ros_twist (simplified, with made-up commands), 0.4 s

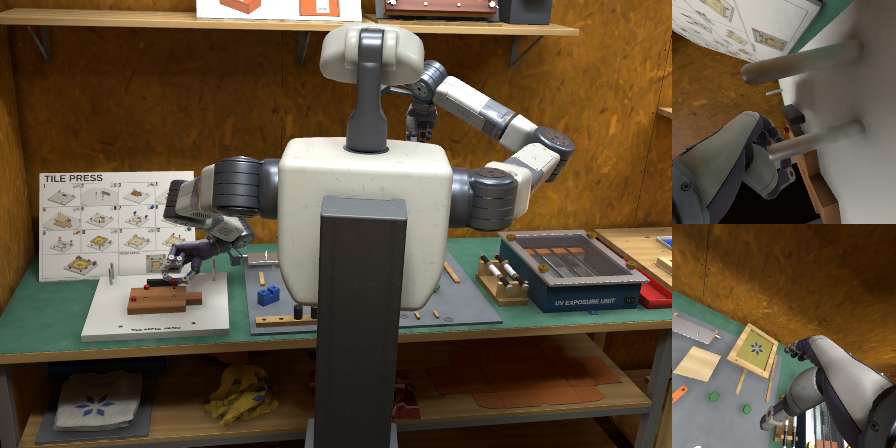R 612 -125 406, 0 0 -100, 100 0 0, 96, tips 15 -12 123, 21 106 124, 4 106 125, -13 107 122, -28 104 102. L 477 478 59, -83 29 -47, -30 -95 -5, 3, tips 18 -33 106, 18 -57 108, 7 -45 65, -10 -42 58, -21 -41 52. Base. Camera -1159 13 869, 93 3 -36, 4 -100 4

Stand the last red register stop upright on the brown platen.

right_twist: {linear: {x: 0.000, y: 0.000, z: 0.000}, angular: {x: 0.00, y: 0.00, z: 0.00}}
right_gripper: {position: 0.096}
right_thumb: {thumb_x: 0.000, thumb_y: 0.000, thumb_z: 0.000}
right_index: {index_x: 0.000, index_y: 0.000, index_z: 0.000}
right_middle: {middle_x: 0.000, middle_y: 0.000, middle_z: 0.000}
right_ring: {ring_x: 0.000, ring_y: 0.000, ring_z: 0.000}
right_little: {little_x: 0.000, little_y: 0.000, little_z: 0.000}
left_twist: {linear: {x: 0.005, y: 0.001, z: -0.017}, angular: {x: 0.00, y: 0.00, z: 0.00}}
left_gripper: {position: 0.000}
left_thumb: {thumb_x: 0.000, thumb_y: 0.000, thumb_z: 0.000}
left_index: {index_x: 0.000, index_y: 0.000, index_z: 0.000}
left_middle: {middle_x: 0.000, middle_y: 0.000, middle_z: 0.000}
left_ring: {ring_x: 0.000, ring_y: 0.000, ring_z: 0.000}
left_little: {little_x: 0.000, little_y: 0.000, little_z: 0.000}
cmd_vel: {linear: {x: 0.000, y: 0.000}, angular: {z: 0.000}}
